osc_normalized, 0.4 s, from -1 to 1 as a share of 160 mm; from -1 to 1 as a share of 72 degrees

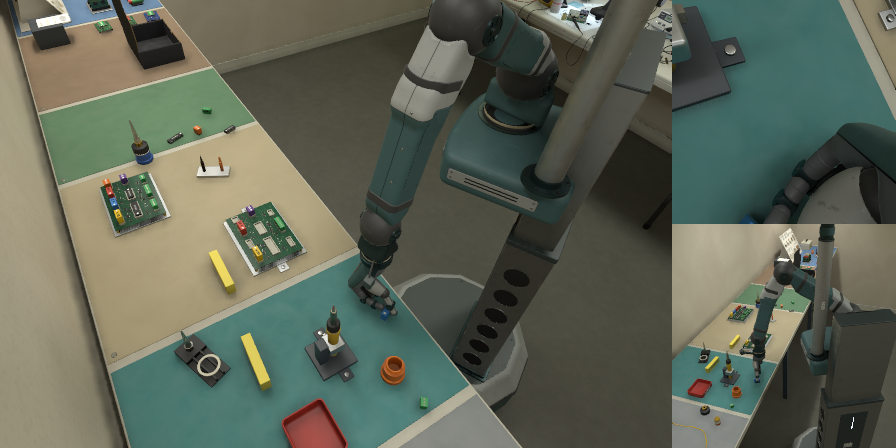R 129 422 12, -60 3 -80, 80 -3 -60, 10, tips 17 14 125, 20 36 109, 5 40 64. Base. Camera -47 902 849, 35 -57 -75, -85 -53 1

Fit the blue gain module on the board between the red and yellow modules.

[-0.001, 0.040, -0.001, -0.001, -0.002, 0.347, 1.00, 0.000, 0.000, 0.000, 0.000, 0.000, 0.000, 0.000, 0.000, 0.000, 0.000, 0.000, 0.000]
